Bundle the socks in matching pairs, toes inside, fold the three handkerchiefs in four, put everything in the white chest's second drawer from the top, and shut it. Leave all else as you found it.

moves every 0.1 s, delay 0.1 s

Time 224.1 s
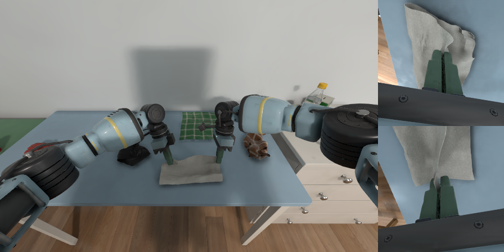C540 R531624340491594467497533594002e578547298 L482623338526591467509532594002e421571295 E500540

R499514509492499498500 L500513508492502502500
R499509506494499499500 L500509505495502501500
L499504502498501501500
hold
L500500500
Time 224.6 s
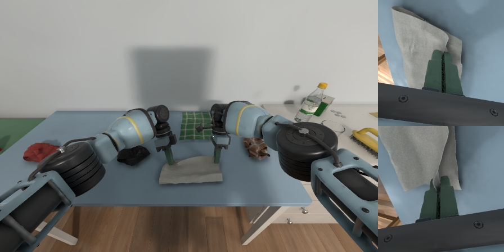C540 R531630343494590456497544590002e561558299 L482628341522587456511543590002e436570297 E500540

hold
hold
L500496500500500501500
L500491500500500503500
L500488500500500505500
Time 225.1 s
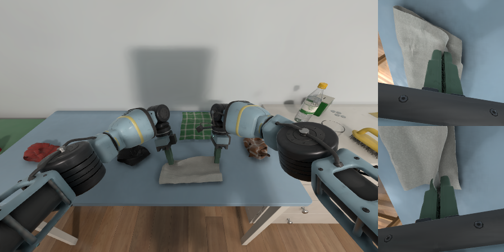C540 R531630343494590456497544590002e562558299 L482627341521587456511542590002e436570297 E500540

R500500500500500500510 L500489499500500506510
R500500501502500499508 L500493501500500504508
R500501503505500498510 L500497503499500501509
R501501505506501498500 L500500504
R501500505506501498508 L500501504500500500512
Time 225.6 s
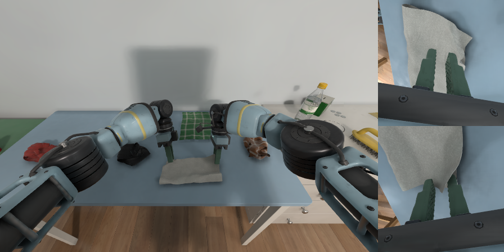C540 R531630344495592461498539592018e563556299 L482623342516588456508543590018e438566298 E500540

R500500505507500499500 L500501505
R499500505507500499509 L500501505500500500509
R500500505506500498500 L500501505
R500500505506500498510 L501501505500500500509
R500500505507500498500 L500501505
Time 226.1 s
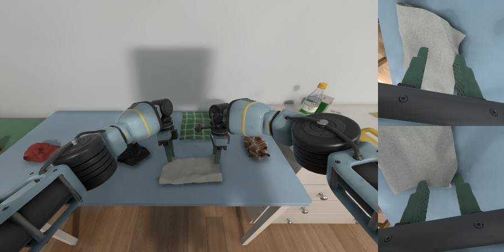C540 R531630347498596471500529596042e568552299 L482624344516588456508544590043e444565298 E500540

R500500505507501499500 L500501505
R500501507509500499500
R499503510512500499500e507488500
R498503511513500500500
R497503512513500500500
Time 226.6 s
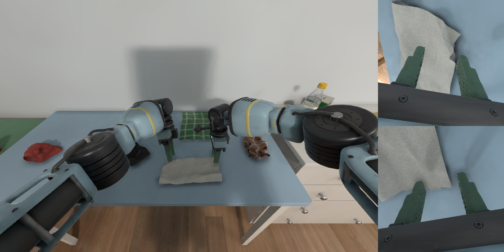C540 R531631351500599489501511599045e572548299 L482624346516588456508544590045e453562297 E500540

R498502512510500500500 L500499500
R499501511 L500498500
R500501512 L500498500
R500501512 L500498500
R500500508
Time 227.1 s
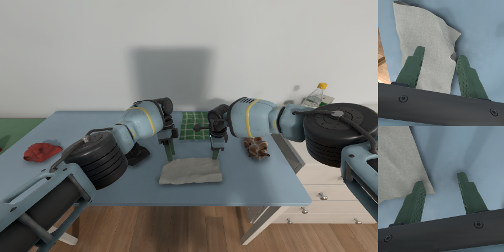C540 R530632357500600500501500600045e572547299 L482624346516588456508543590045e452562297 E500540

hold
hold
R501495500 L501498500503497502506
R503490501 L502496499505493503500
R504487501 L502495498505491503509
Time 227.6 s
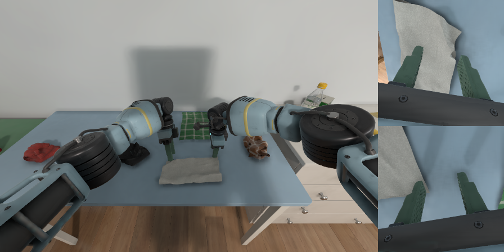C540 R531630359500600500501500600045e570548299 L482623346515590459504541591051e447563298 E500540

R505485500 L504495497506489503500e468501500
R507484500 L505493497507488504507e470499499
R506483499 L503493497507487504500
R506483499 L503493497507487504506
R506482500 L503493498508488504500
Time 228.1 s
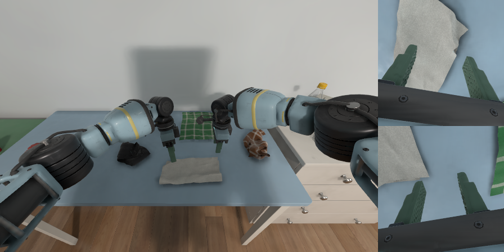C540 R533622359500600500500500600045e574542299 L484620345516595474482529594071e430565298 E500540

R507483499 L504493498507487504503
R511488492 L506497497504485504500
R515492485500500500503 L508501497502484503503
R517493482 L509502496501484503500
R517493482 L509501497500483503503
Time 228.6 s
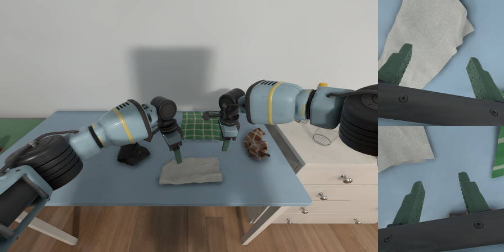C540 R539615354500600500500500600048e582536297 L487618343515598487455519588077e424565297 E500540

R516493482 L509502497500483503500
R516493482e522487490 L508502497501483503503
R517493482e522487489 L508502496501483503500
R517493482500500500504e521489489 L508502496501483503503e503498501
R516493482 L508502496500484503500
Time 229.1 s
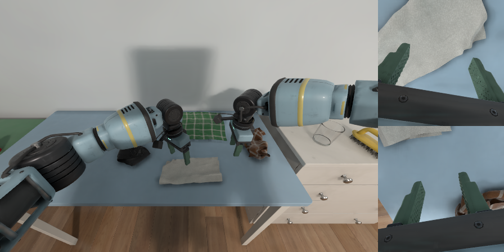C540 R548611344500600501500499600048e595529292 L492619341512599492429514569086e425566297 E500540

R516492483 L508501498500483503500
R517495482499500500500 L508503497500483503500
R517493483499500500503 L508502497501483503505
R517493482 L508502496501484503500
R516493482 L508502496501484504503
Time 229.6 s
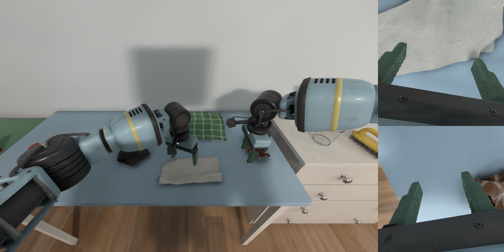C540 R557608335500600500500500600055e606525285 L496620340508600496410509544091e428566297 E500540

R516493482 L508501496501483504500
R517493482500500500503 L508501496501483503503
R517493482 L508502496500483502500
R516493482e521505482 L508502496500483503503e509498501
R516493483 L508501497501483503500
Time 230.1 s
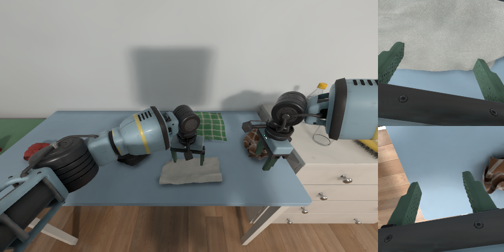C540 R565604325500600501500499600058e617523276 L501621337503600499401503513100e433567298 E500540

R515494484 L507503497501485503500
R509496490 L504511498500491502500
L500519499
L499523500
L500520500
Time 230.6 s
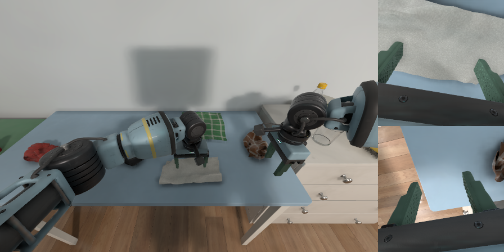C540 R570601320500600500500500600058e624525269 L503626336499600500400499496100e437568297 E500540

L501512500
hold
hold
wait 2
L500501500
L500502500
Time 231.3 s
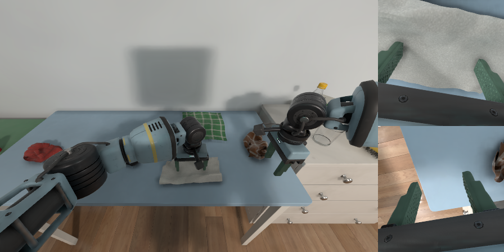C540 R570601320500600500500500600058e624525269 L503631336500600500400500496100e437571296 E500540

L500503500
L500502500
L500502500
L500502500
L500503500
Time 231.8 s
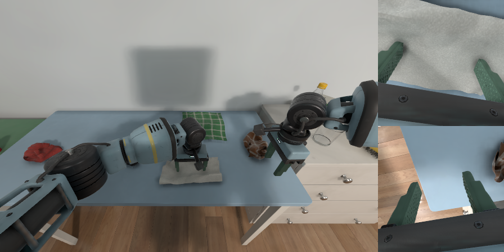C540 R570601320500600500500500600058e624525269 L503632336500600500400500496100e437572296 E500540

hold
L500502500
L500502499500503500500
L500503498500508500500
L499503497500511500500
